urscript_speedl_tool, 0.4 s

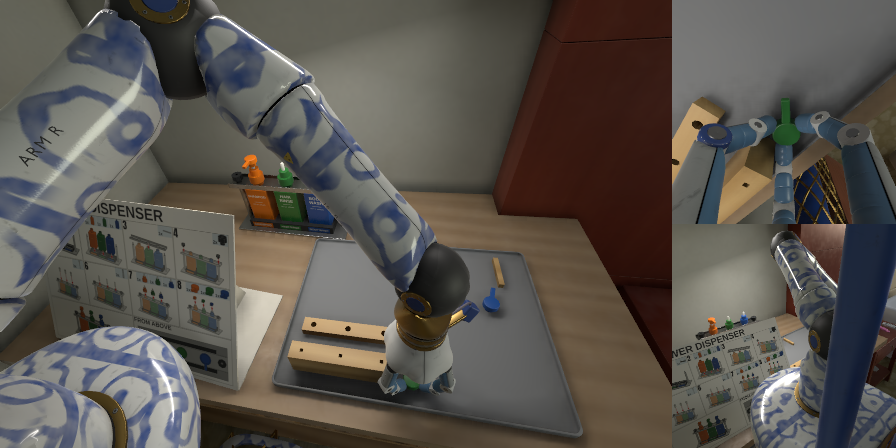R 72 511 189, 0 100 0, -2 0 -100, 22, tips 0 -17 146, 18 11 146, -16 9 146. Base. Camera 538, -6 68 73, 100 9 0

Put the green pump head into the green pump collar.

speedl(in_tool([0.001, 0.000, -0.048, 0.00, 0.00, 0.00]), a=5)
rq_move(243)
set_thumb([0.000, 0.000, 0.000])
set_index([-0.004, -0.001, -0.002])
set_middle([0.003, -0.001, -0.002])
set_base([0.000, 0.000, 0.000])
